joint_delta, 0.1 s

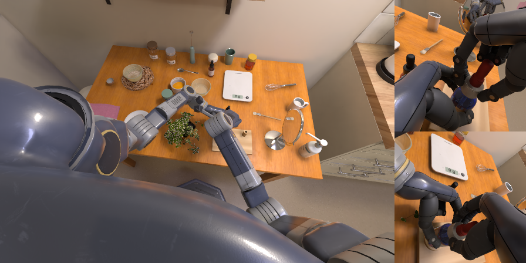R joints -41 14 -8 83 -32 -81 65, 434 30 122, 0 0 -100, 96 -28 0, 25, tips 16 25 124, 24 64 126, 6 66 125, -10 43 56, -22 42 51. L joints 21 32 -43 37 91 -76 -46, 436 32 78, -59 -58 -56, -70 72 0, 39, tips 16 -18 124, 24 -71 126, 6 -72 125, -10 -43 56, -22 -42 51. Torso joints 694. Base. Head 22 66. Camera 88 23 782, 38 15 -91, 38 -93 0

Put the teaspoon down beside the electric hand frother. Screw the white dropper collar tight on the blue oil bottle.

R500500500501501500498485t501506499i500497499m500497499r500500500l501499501 L501501501499500500499485t500484497i499508498m500510497r500501500l500500500 E500500
